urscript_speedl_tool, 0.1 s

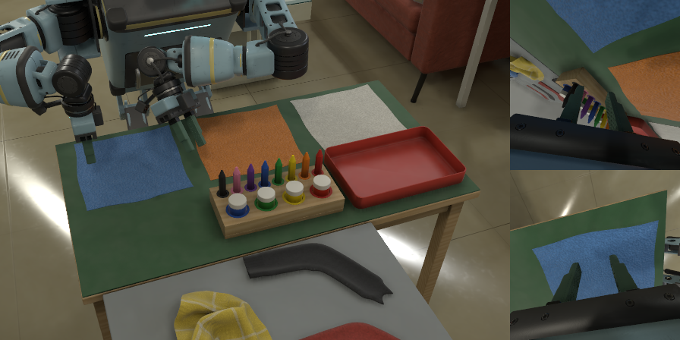R -378 901 1072, 0 100 0, -34 0 94, 46. L -129 877 1074, 45 72 -53, 52 27 81, 35. Base. Camera 1731, 1 67 75, 100 -1 0

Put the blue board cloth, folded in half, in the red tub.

speedl(in_tool([0.000, 0.000, 0.000, 0.00, 0.00, 0.00]), a=5) # right
rq_move(148) # right
speedl(in_tool([0.050, 0.016, -0.027, -0.37, 0.34, -0.48]), a=5) # left
rq_move(167) # left
set_base([0.000, 0.000, 0.00])
